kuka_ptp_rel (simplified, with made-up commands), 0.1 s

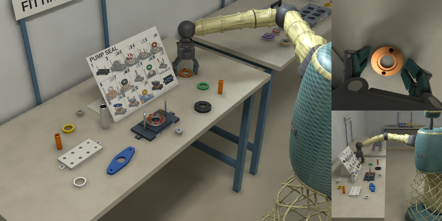R joints 113 94 61 103 87 84 -89, 552 -710 14, 0 0 -100, -99 -14 0, 90. Torso joints 620. Base. Camera 632 1157 1112, 1 -81 -58, -100 -1 0

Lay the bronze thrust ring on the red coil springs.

PTP_REL {A1 0.00, A2 -0.03, A3 -0.02, A4 -0.17, A5 0.08, A6 -0.03, A7 -0.15}
GRIP(70.2)
